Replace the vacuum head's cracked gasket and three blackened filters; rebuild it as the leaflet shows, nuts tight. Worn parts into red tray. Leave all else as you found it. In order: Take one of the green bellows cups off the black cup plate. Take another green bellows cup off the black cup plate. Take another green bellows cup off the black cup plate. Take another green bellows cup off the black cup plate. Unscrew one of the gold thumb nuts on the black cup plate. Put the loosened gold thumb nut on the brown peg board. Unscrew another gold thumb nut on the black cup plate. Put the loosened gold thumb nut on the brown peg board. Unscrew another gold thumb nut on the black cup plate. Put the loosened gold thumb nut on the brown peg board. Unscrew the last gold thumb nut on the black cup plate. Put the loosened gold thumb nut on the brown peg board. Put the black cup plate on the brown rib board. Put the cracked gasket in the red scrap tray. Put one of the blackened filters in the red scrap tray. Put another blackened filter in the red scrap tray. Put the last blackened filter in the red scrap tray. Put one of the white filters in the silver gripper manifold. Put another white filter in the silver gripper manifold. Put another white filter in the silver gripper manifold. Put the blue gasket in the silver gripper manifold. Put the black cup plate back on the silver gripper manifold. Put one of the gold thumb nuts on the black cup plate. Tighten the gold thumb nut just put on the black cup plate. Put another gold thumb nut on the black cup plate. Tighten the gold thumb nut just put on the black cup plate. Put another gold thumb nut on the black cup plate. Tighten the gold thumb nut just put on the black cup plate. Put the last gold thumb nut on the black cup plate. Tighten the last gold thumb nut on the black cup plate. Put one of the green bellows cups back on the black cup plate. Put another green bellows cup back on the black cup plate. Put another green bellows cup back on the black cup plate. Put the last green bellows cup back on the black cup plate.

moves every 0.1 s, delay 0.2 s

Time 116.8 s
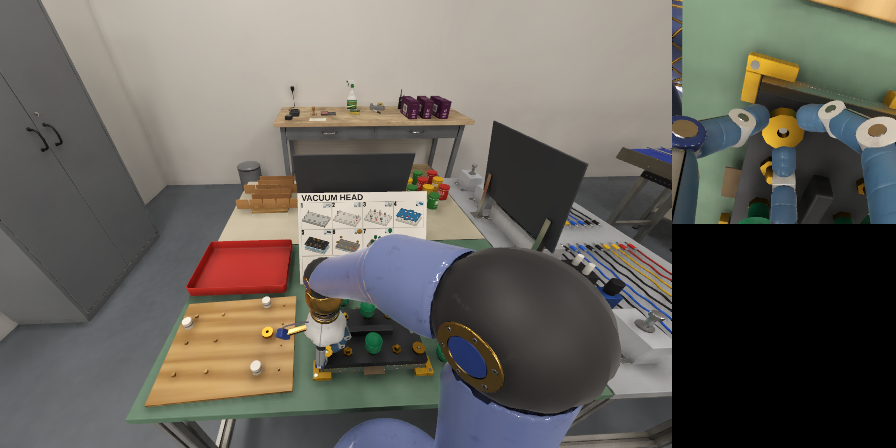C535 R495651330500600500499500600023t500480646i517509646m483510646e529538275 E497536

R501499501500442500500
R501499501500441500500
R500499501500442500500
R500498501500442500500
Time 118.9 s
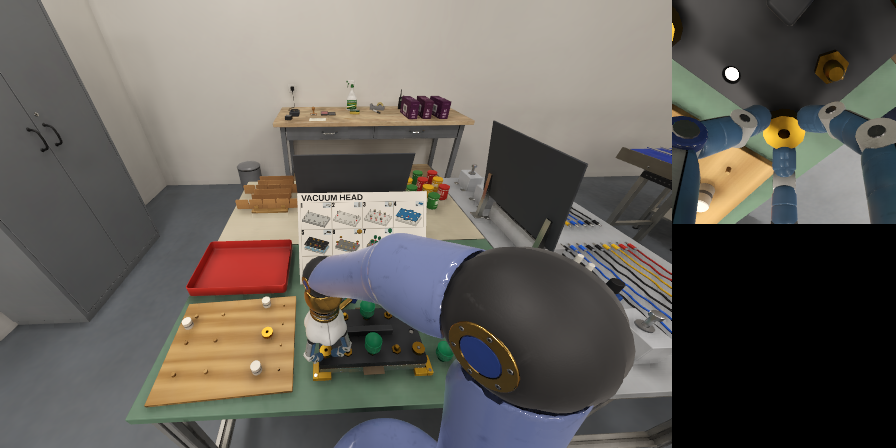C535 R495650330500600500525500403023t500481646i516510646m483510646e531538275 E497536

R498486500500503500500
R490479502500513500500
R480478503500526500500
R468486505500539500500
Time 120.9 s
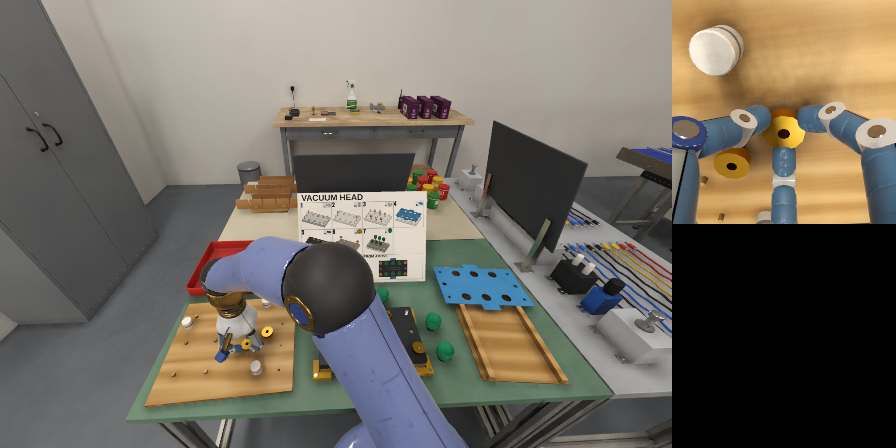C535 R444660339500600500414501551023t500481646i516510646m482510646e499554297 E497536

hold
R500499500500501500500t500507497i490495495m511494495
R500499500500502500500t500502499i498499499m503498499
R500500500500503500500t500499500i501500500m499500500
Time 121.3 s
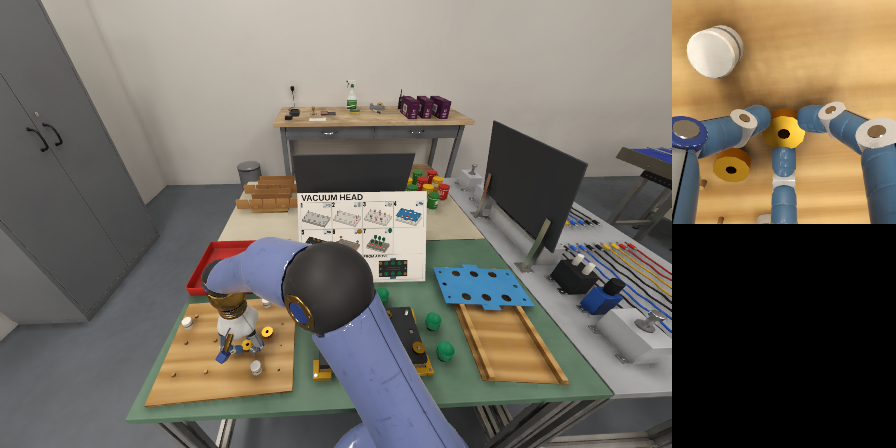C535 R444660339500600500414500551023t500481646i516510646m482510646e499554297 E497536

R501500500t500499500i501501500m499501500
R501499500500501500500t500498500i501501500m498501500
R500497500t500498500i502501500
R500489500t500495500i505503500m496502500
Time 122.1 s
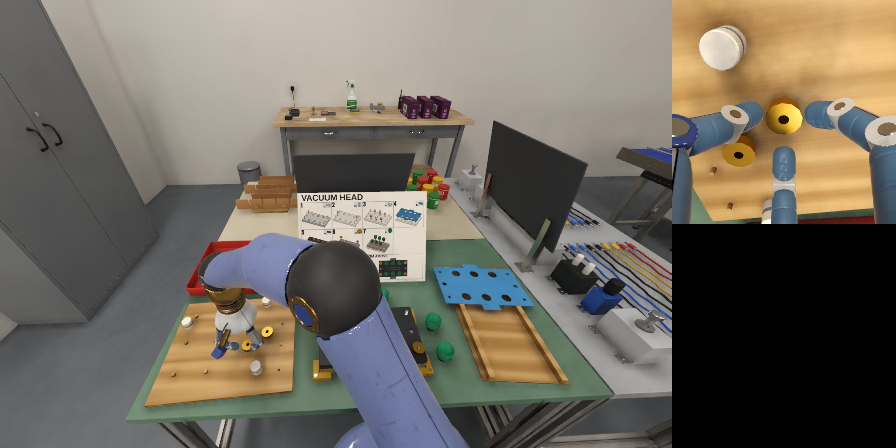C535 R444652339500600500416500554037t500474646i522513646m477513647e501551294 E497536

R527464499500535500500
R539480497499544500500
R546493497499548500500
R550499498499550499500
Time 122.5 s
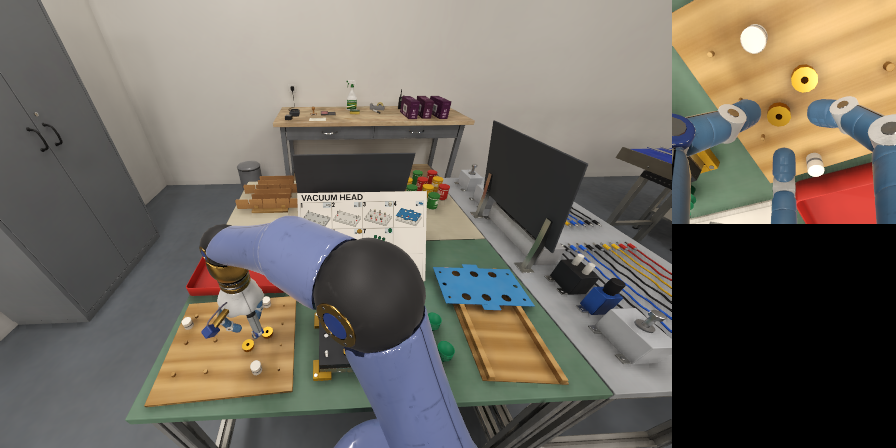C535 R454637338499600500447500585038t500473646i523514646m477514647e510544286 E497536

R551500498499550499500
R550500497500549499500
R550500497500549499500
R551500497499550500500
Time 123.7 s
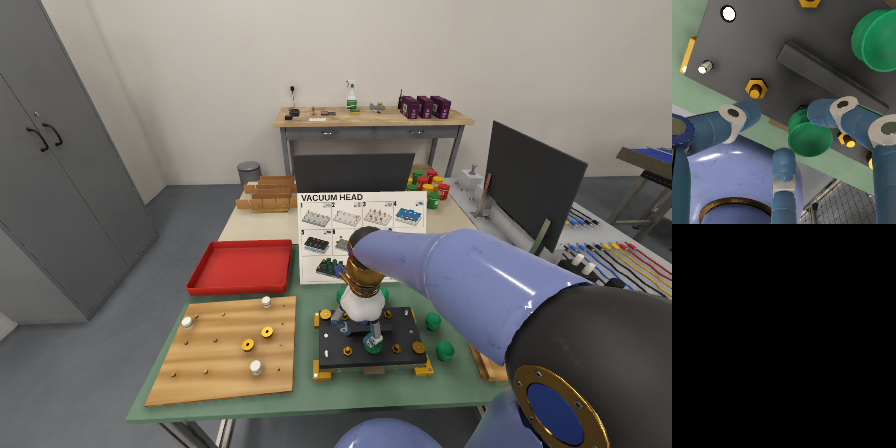C535 R520637334498600500599501487038t500473646i523514646m477514647e538536264 E497536

R550500498500550499500
R550501498499549499500
R546503498499546499500
R532510499500538499500
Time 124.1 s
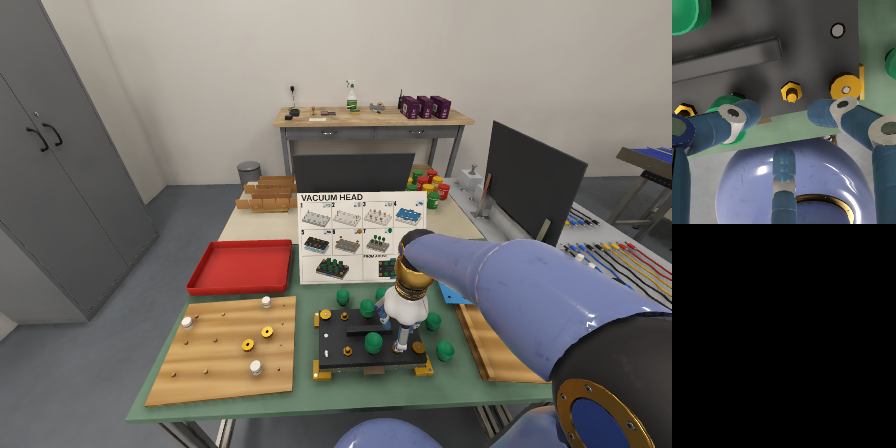C535 R542637333499600500563501422038t500473646i523514646m477514647e541536261 E497536

R518515499500528499500
R508511500500515499500
hold
R500500500500500499500
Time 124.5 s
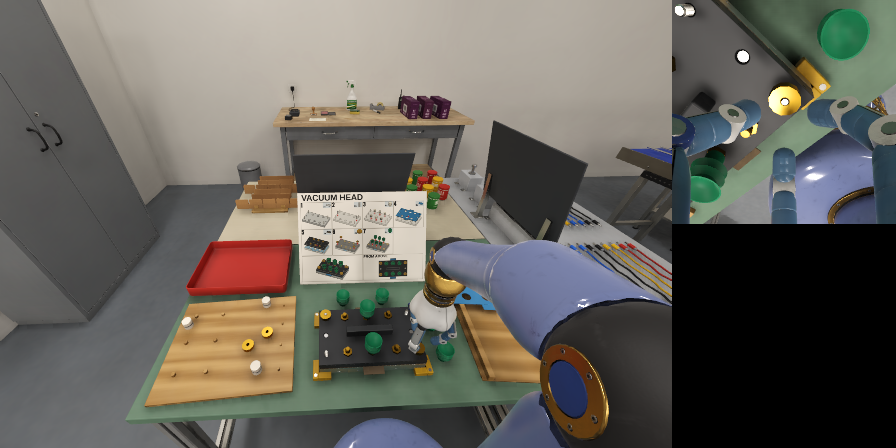C535 R551642332499600500525501403038t500473646i523514646m477514647e540536263 E497536

hold
R500502501500501499500t500499500m501500500
R499511501500505500500t500503499i495497498m505497498
R499521500500508500500t500501500i500499500m501500500
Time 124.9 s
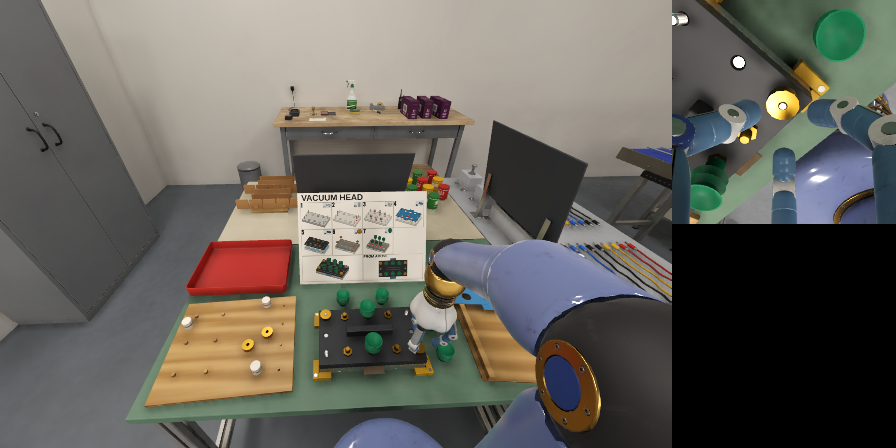C535 R551642333500600500524500403038t500473646i523514646m477514647e540536264 E497536

R499522500500509500500t500504499i494496498m506496498
R499519500500508500500t500499501i502501501m498501501
R499511500
hold
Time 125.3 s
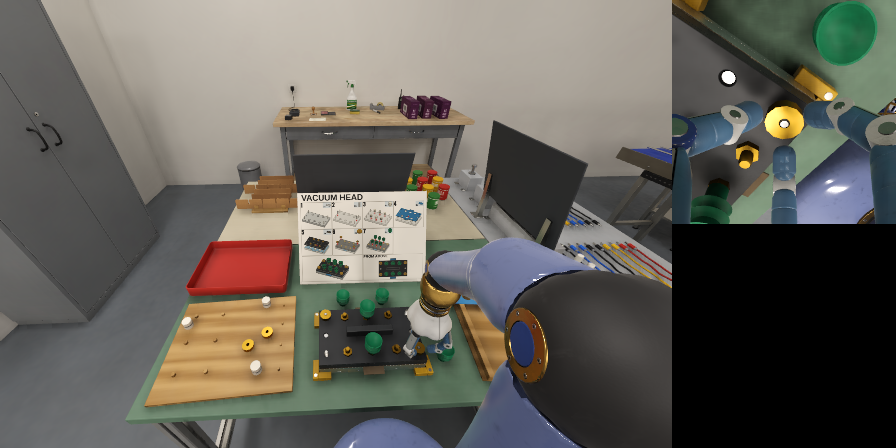C535 R551651333500600500512500401030t500475646i520511645m481511646e538537270 E497536

hold
hold
Rt500503500i498499500m503498500
Rt500505500i496498500m504497500
R501500500500501500500t500505500m505497500
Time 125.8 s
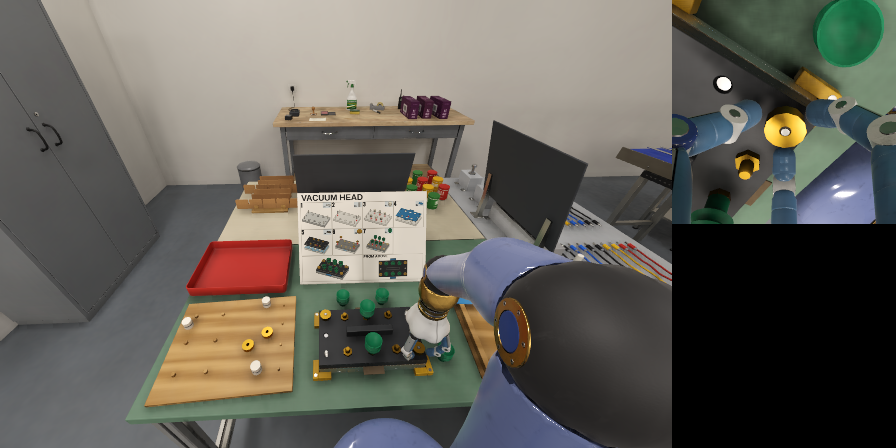C535 R551652333500600500511500401036t500474647i523513646m478513647e538537271 E497536

Rt500505500i496498500m505497500
Rt500505500i496498500m505497500
Rt500500499i496498500m501500500
R500500500t500503499i497498499m504498498
Rt500508496i491495495m510494494
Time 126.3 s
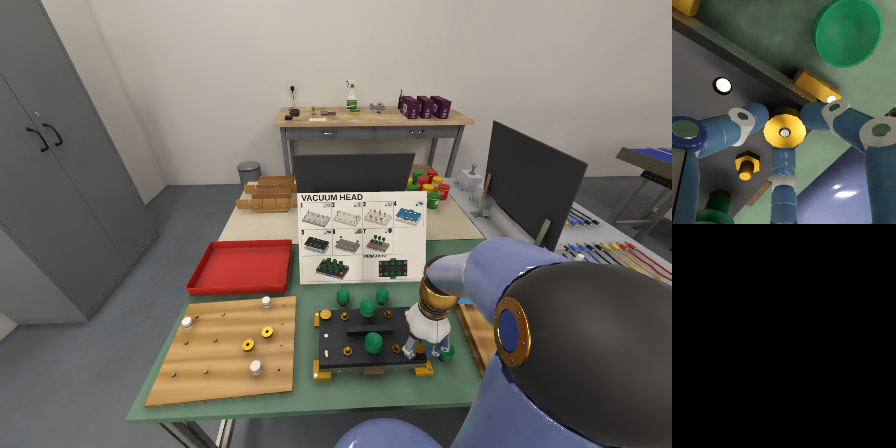C535 R551652333500600500510500401026t500479647i518511647m482510648e538537271 E497536

Rt500511496i489494494m513492493
hold
R500499500500496500500
R500499500500475500500
R500499500500454500500m512494494
R500499500500445500500i489492494m514494494
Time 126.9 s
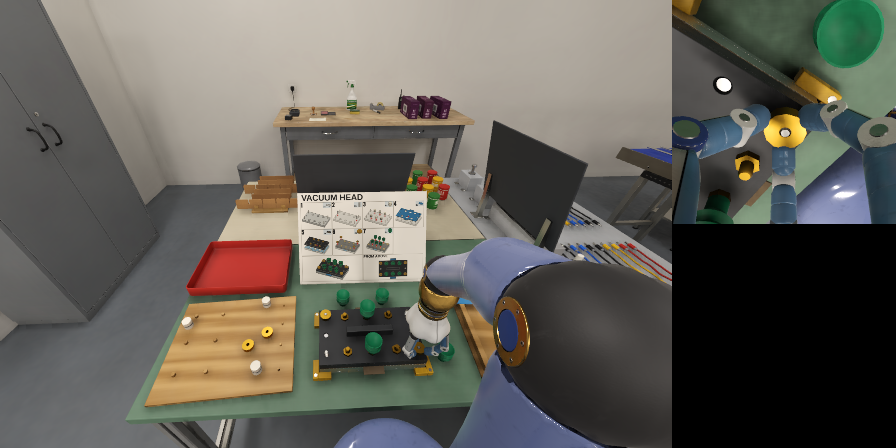C535 R551652333500600500518500402023t500481646i517511646m483509646e538537271 E497536

R500499500500441500500t500511495i488491493m516494492
R500499500500441500500t500512495i486490492m517493492
R500499501500442500500i485489492m518492491
R500499501500442500500
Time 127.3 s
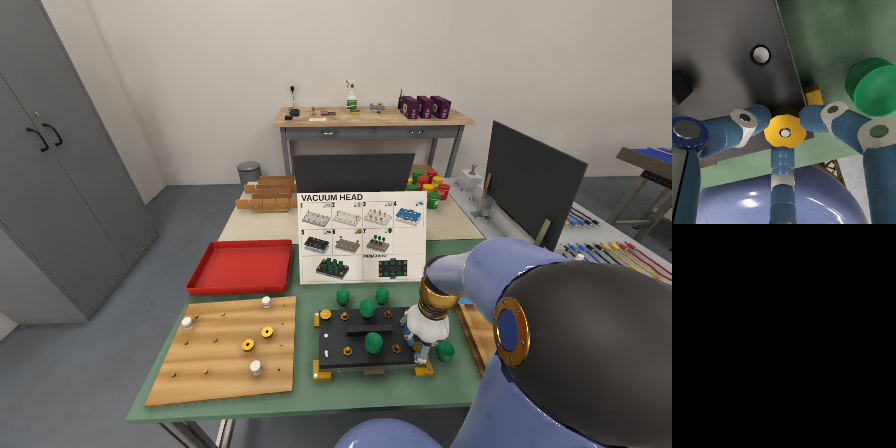C535 R550652333500600500584500446023t500481646i517511646m483509646e538537271 E497536

R500499501501442500500
R500499501501442500500
R500499501500441499500
R500499501500442499500
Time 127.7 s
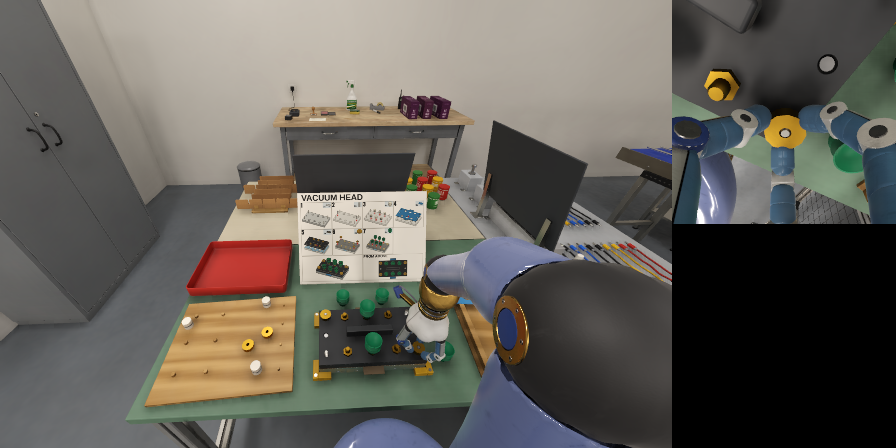C535 R551652333499600500595501530023t500481646i517511646m482509646e538537271 E497536

R500499501500442500500
R500499501500442500500
R499499501500442500500t500512494i487489492m519494491
R499499501500442500500
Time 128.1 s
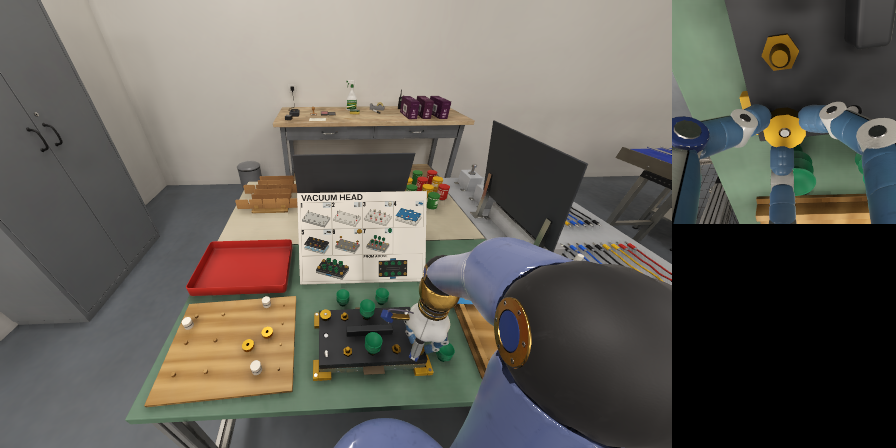C535 R551652332500600500538500593023t500481646i517510646m483508646e538537271 E497536

R499499501500442500500
R499499501500442500500
R499499501500442500500
R499499500500442499500
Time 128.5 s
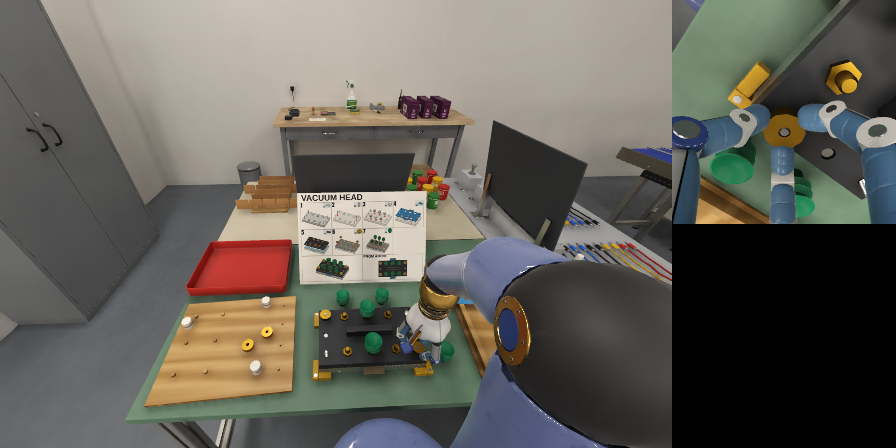C535 R551652333500600500453500588023t500480646i517510646m483509646e538537271 E497536

R499499500500441499500
R499499500500441500500
R499499500500442500500
R499499500500442500500
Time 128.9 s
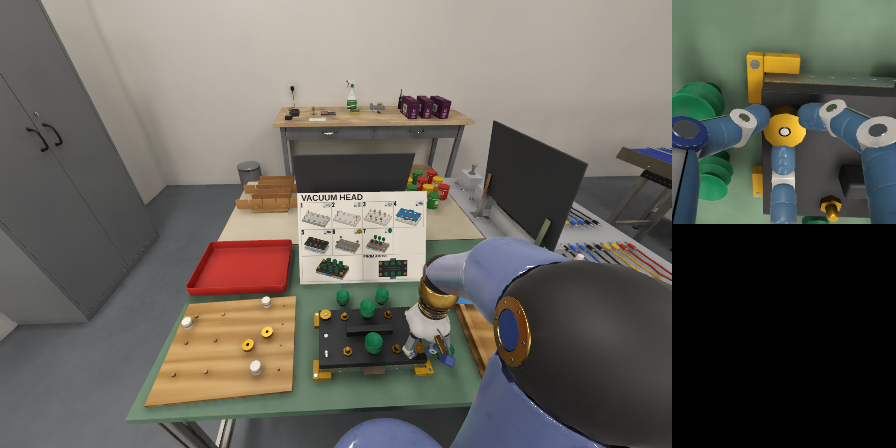C535 R551652333501600500402501521023t500480646i518509646m484509646e538537271 E497536

R499499500500442500500
R500499500500442500500t500513494i484491491m516494492
R500499499500446500500
R500499499500466500500
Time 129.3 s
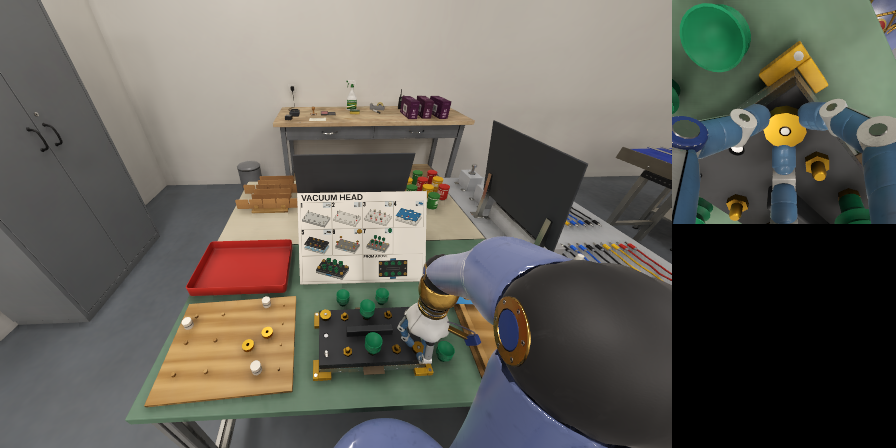C535 R551652333500600500421500438023t500481646i518509646m484509646e538537271 E497536

hold
R500499500t500511496i487491493m514494494
R500499500500500500500t500509497i489493494m511496495
hold
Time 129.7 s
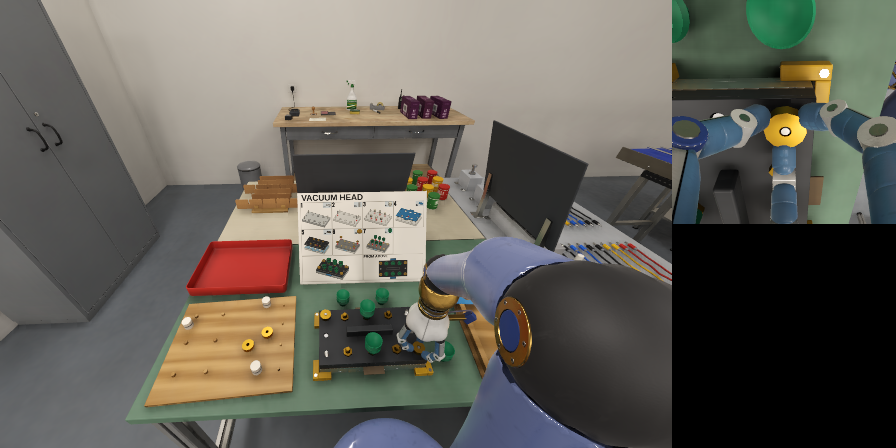C535 R551652333500600500453500412023t500481647i518510646m484509647e538537271 E497536

Rt500507497i491495496m509497496
R500499500500501500500t500502499i497498499m503499499
R500499500500503500500t500499500i501500500m499500500
R500499500500508500500t500499500i501500500m499500500
R500500500500516500500t500498500i501501500m499501500
R500500500500534500500t500498500i501501500m498501500
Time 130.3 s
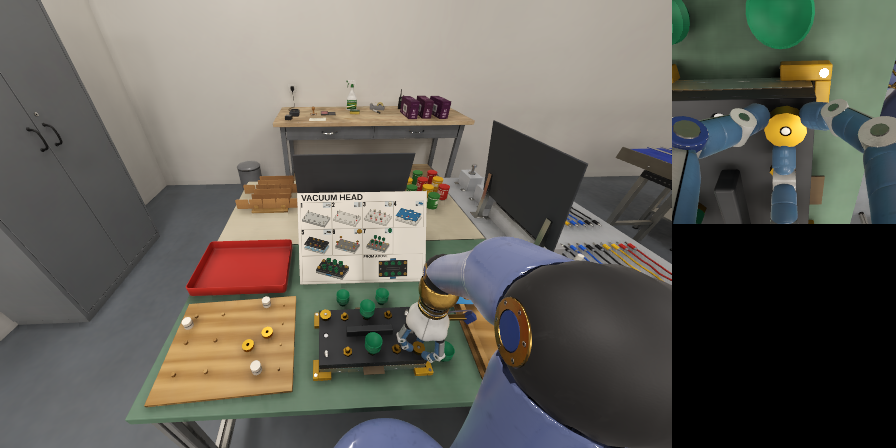C535 R551651333500600500449500414026t500479647i520510647m483510647e538537271 E497536

R500500499500550500500t500496499i503503499m495503499
R500500500500557500500i503503500m496502500
R500500500500558500500t500497500i502502500
R500500500500559500500
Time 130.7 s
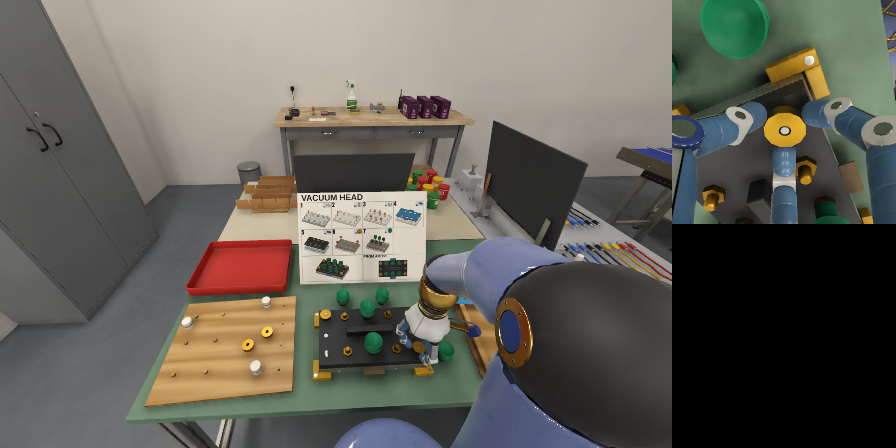C535 R551651333500600500411500455032t500476646i522512646m480512647e538537271 E497536

R500499500500559500500
R500499500500559501500i499500500
R500500500500560501500
R500500500500559500500
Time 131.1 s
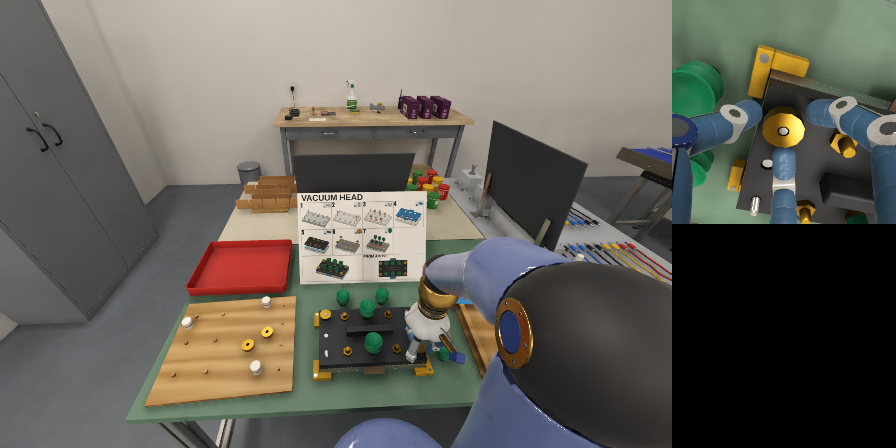C535 R551651333500600500409501540036t500474647i523513647m478513647e538537271 E497536

R500500500500558500500
R500500500500559500500
R500500500500559500500
R500500500500559501500
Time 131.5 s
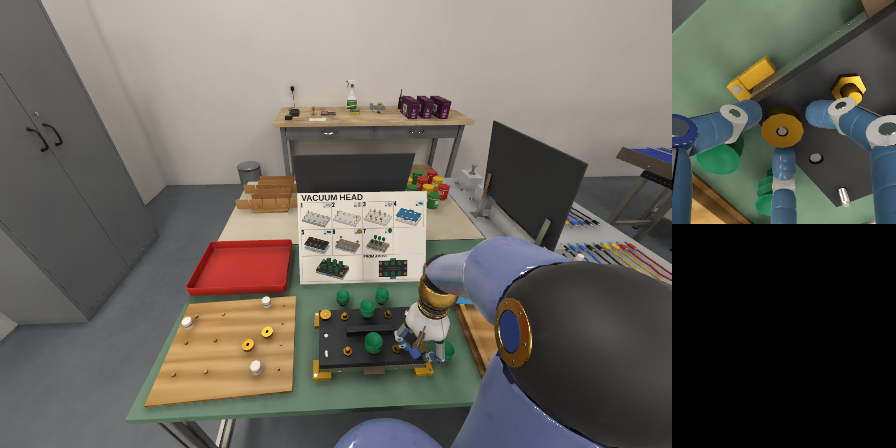C535 R551651333500600500474500597035t500474647i522513647m478513647e538537271 E497536

R500500500501559501500
R500499500500559500500
R500499500500558500500
R500500500500559500500
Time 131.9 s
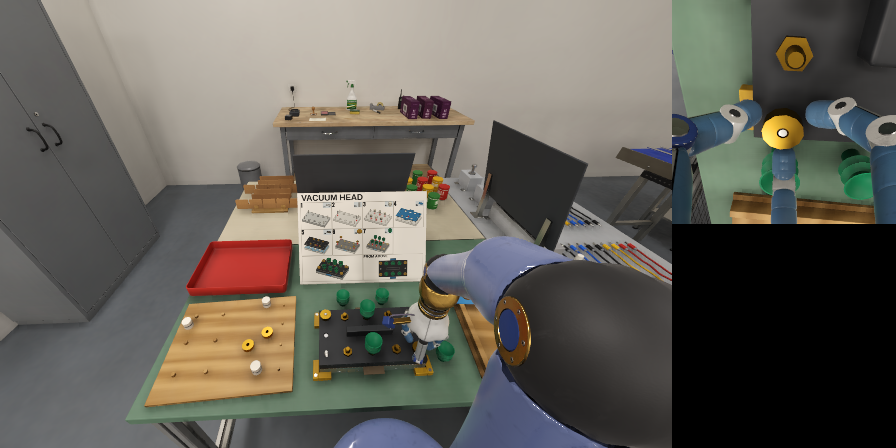C535 R551652333500600500559500581035t500474647i522513647m478513647e538537271 E497536

R500500500500558500500
R500500500500558500500
R500500500501558500500
R500500500501559500500
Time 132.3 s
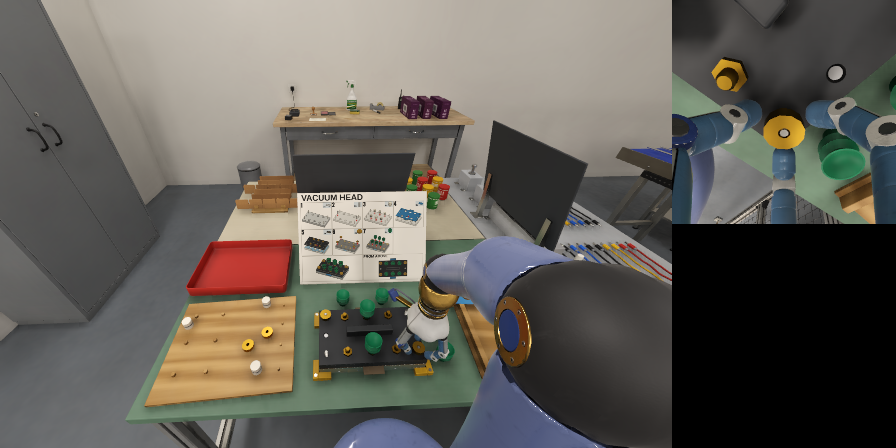C535 R551651333500600499600500505035t500474647i522513647m478513647e538537271 E497536

R500499500500555501500
R500500500500534501500
R500500500500512500500
hold
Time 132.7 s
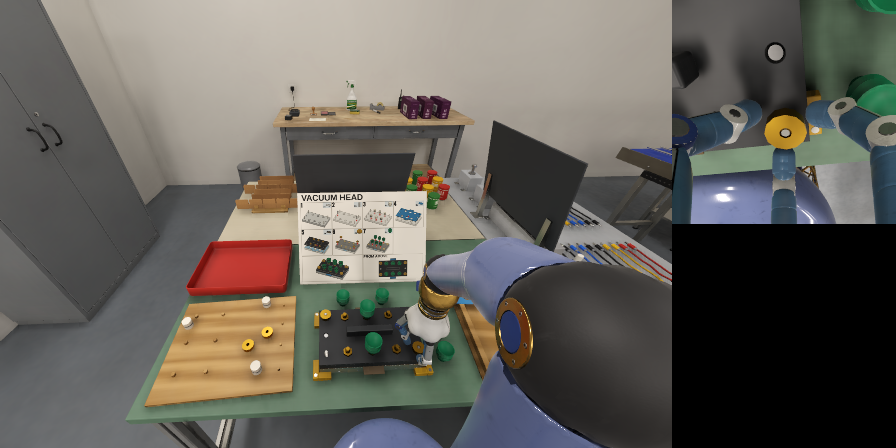C535 R551651333499600500572501431035t500474647i522513647m478513647e538537271 E497536

hold
Rt500503500i498498500m503498500
Rt500505500i496497500m505497500
Rt500505500
Rt500505500i496497500m505497500
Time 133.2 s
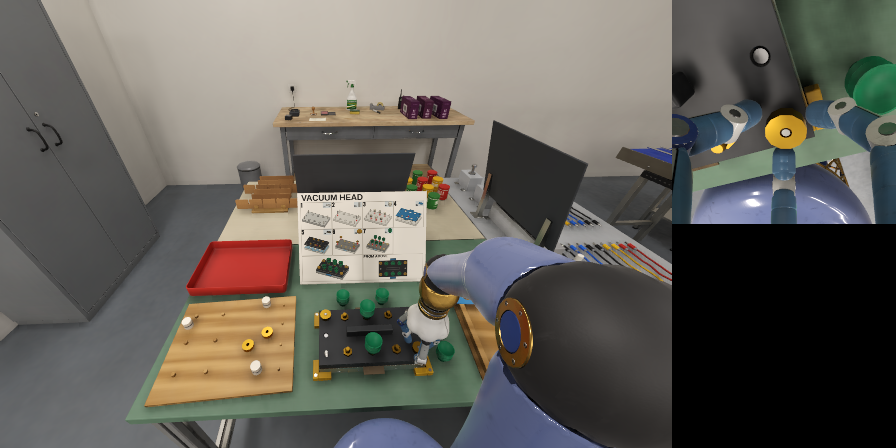C535 R550651333500600500569500428033t500475647i521513647m479512647e538537271 E497536

Rt500505500i499500500m501500499
Rt500505500
R500500500t500502499i496498498m506497498
Rt500506497i489493495m513493495
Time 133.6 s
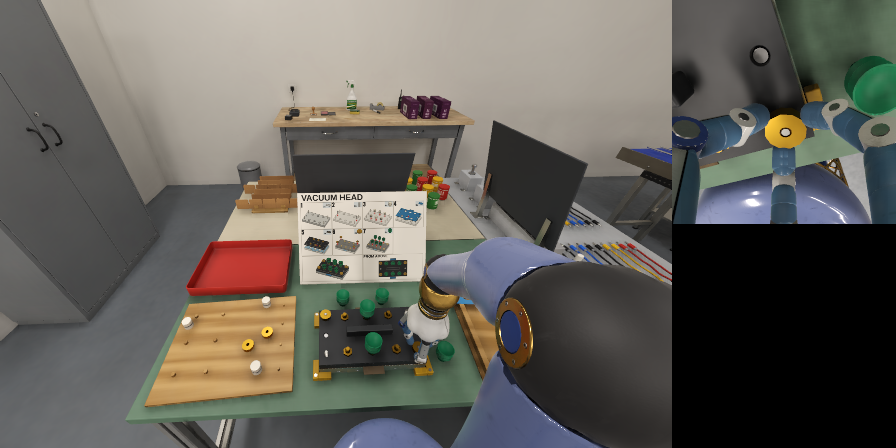C535 R550651333500600500569500428025t500481647i519511647m482511647e538537271 E497536

Rt500511494i483490491m518489491
Rt500513494i482490491m519489490
R500500500500497500500
R500499500500477500500i483492491
R500499500500456499500t500512494
R500499500500446499500i483492492
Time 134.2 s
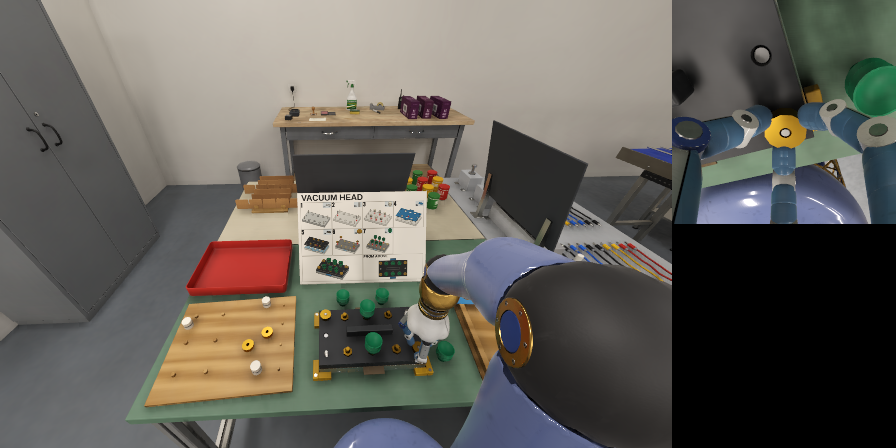C535 R551651333500600500579500438023t500482646i518510646m483510647e538537271 E497536

R500499500500444500500
R500499500500445500500
R500499500500444500500
R501499500500444500500
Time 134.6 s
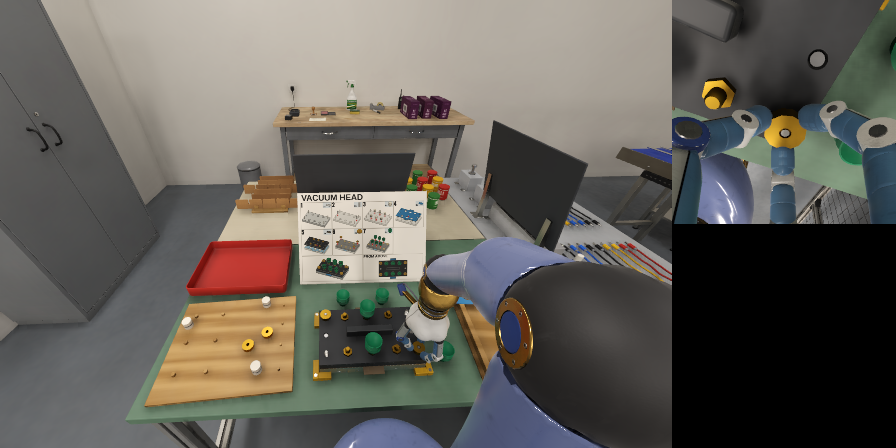C535 R550651333500600500599500516023t500482646i517510646m482509647e538537271 E497536

R501499501500445500500
R500499501500445500500
R500499501500445500500i485491492m520492490
R500499501500444500500
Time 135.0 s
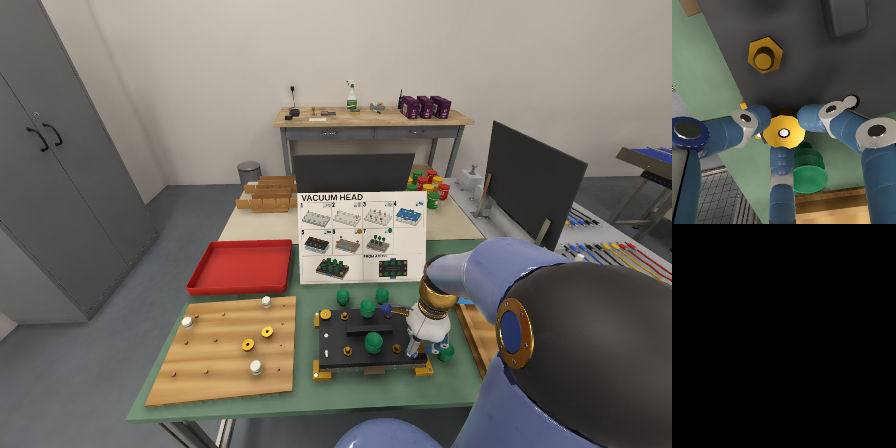C535 R551651333500600500555500584023t500481646i517510646m482508647e538537271 E497536

R500499501500444499500
R500499501500445499500
R500499501500445500500
R500499501500444500500
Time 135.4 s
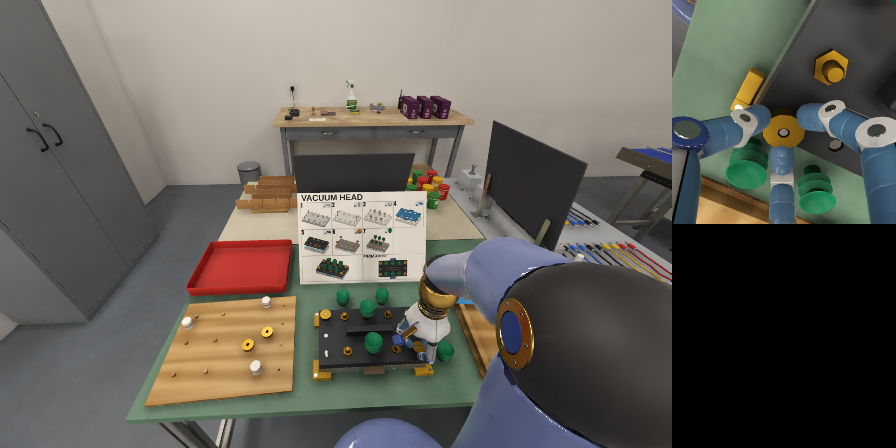C535 R551651333500600500474500597023t500481646i517509646m482509647e538537271 E497536

R500499501500444500500
R500499501500444500500
R499499501500444500500
R499499501500445499500
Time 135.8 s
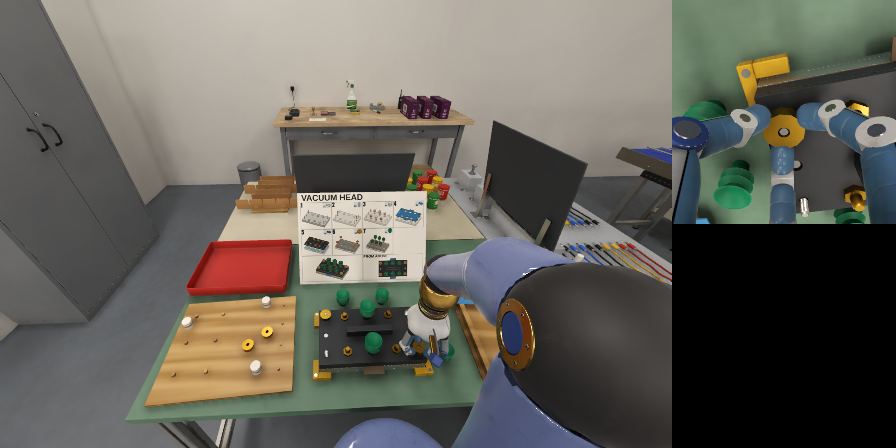C535 R551651333500600500411500545023t500481646i518509646m483509647e538537271 E497536

R499499501500444499500
R499499501500444500500
R499499501500444500500
R499499501500444500500
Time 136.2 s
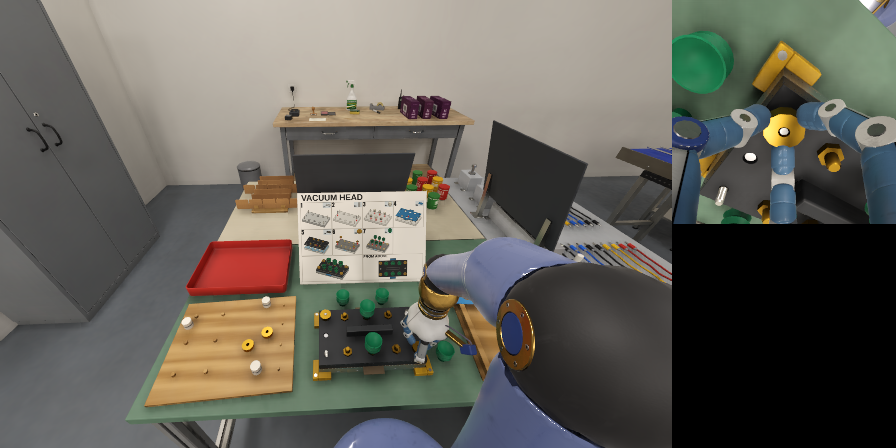C535 R551651333500600500407500464023t500481646i518509646m483509647e538537271 E497536

R499499500500448500500
R499499500500467500500
hold
R499499500500498500500
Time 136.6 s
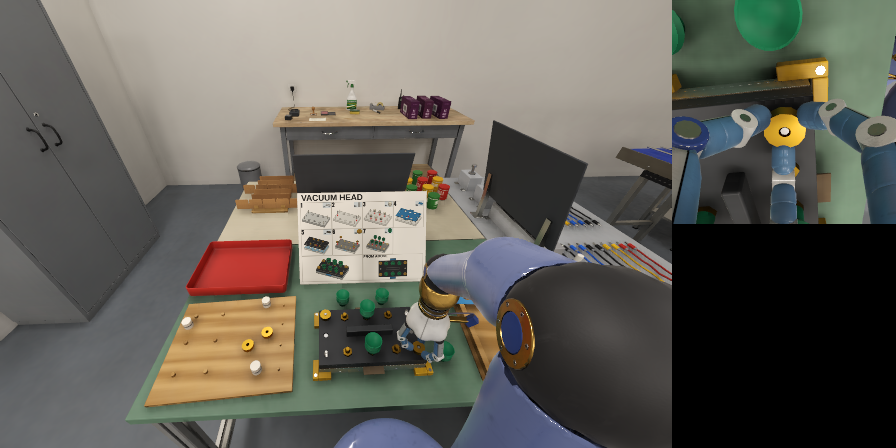C535 R551651333500600500451500413023t500481646i518509646m483509647e538537271 E497536

hold
hold
R499499500500502500500t500510495i487495494m514494493
R499499500500504500500t500503498i495498498m505498498
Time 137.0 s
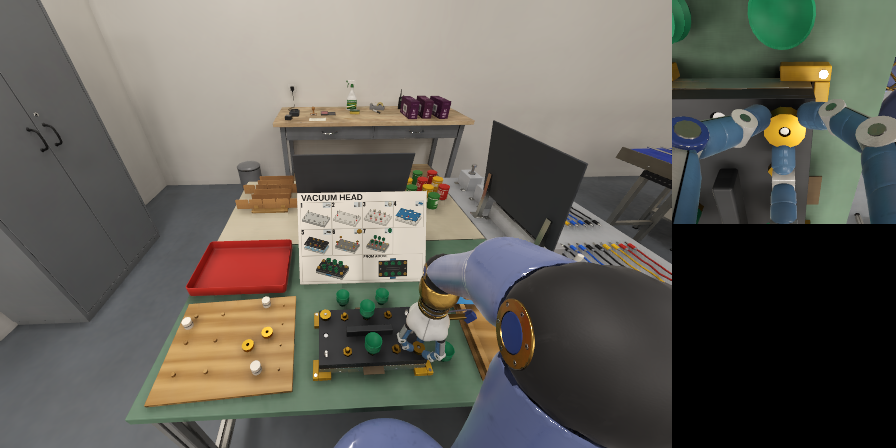C535 R551651333500600500453500412023t500481646i518509646m483509647e538537271 E497536

R499499500500509500500t500499500i501500500m499500500
R499500500500517500500t500499500i501501500m499500500
R500500500501534500500t500498500i501501500m498501500
R500500500500550500500t500498500i501502500m498501500
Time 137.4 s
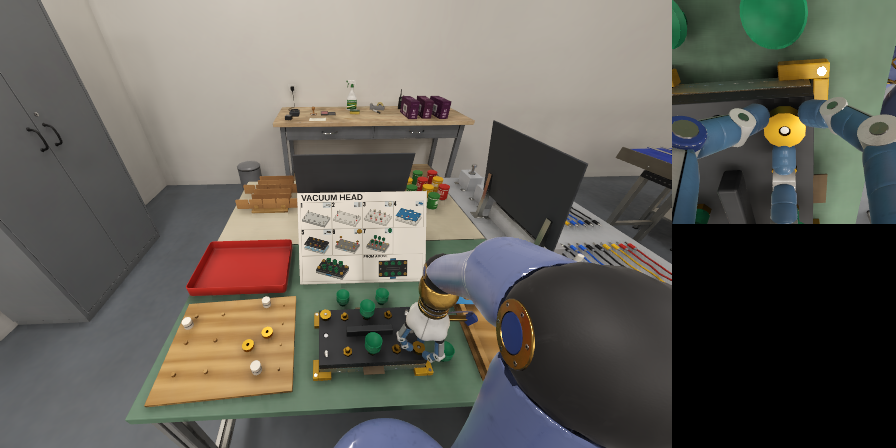C535 R551651333500600500441500419027t500479647i521509647m482510647e538537271 E497536

R500499500500558501500t500495500i503503500m495503500
R500500500500559501500t500495500i502503500
R500500500500559500500
R500500500500559500500t500499500m499500499
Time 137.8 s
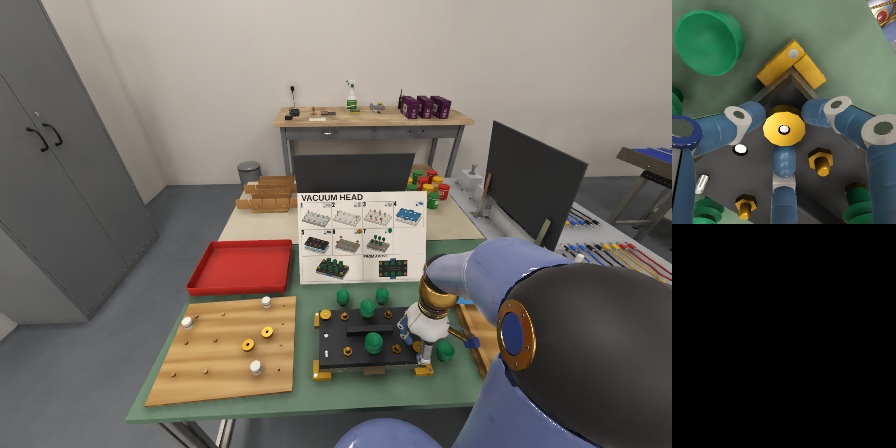C535 R551651333500600500401500486034t500475647i523512647m478513647e538537271 E497536

R500500500500559500500
R500500500500558501500t500501500
R500500500500558501500
R500499500500558500500
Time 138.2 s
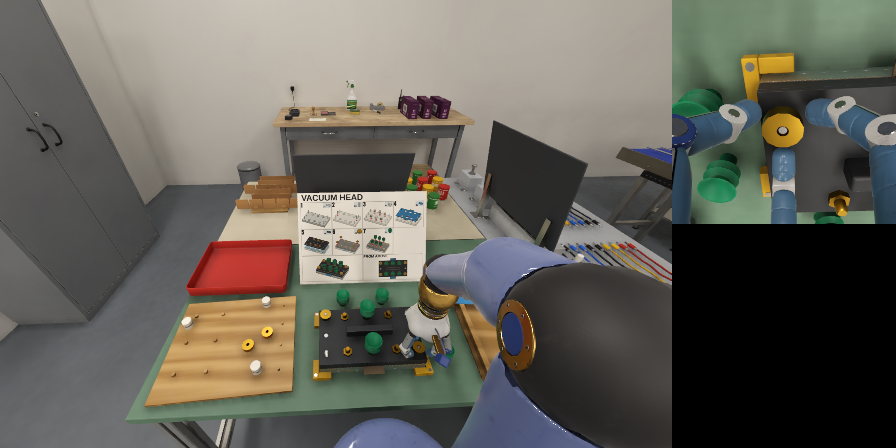C535 R550651333500600500427500568036t500474647i523513647m477513646e538537271 E497536

R500499500500559500500
R500500500500559501500
R501500500500559501500
R500500500500559500500
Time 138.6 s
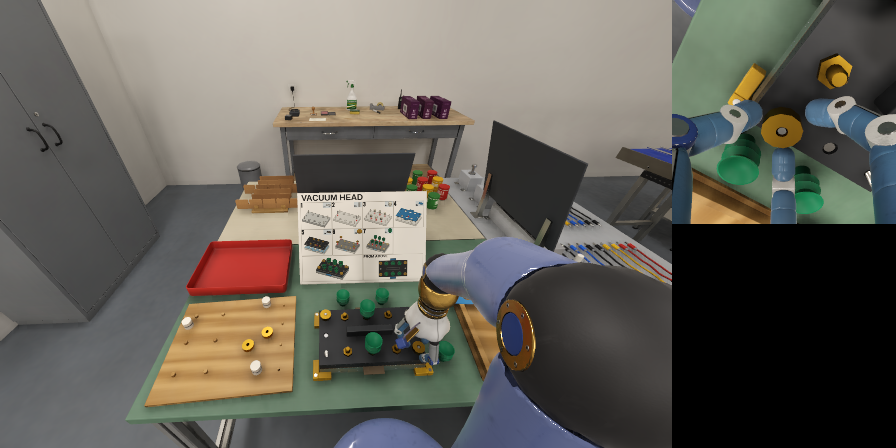C535 R550651333500600500506500600036t500474647i523513647m477513646e538537271 E497536

R500500500500559500500
R500500500500558500500
R500500500500559500500
R500500500500558500500
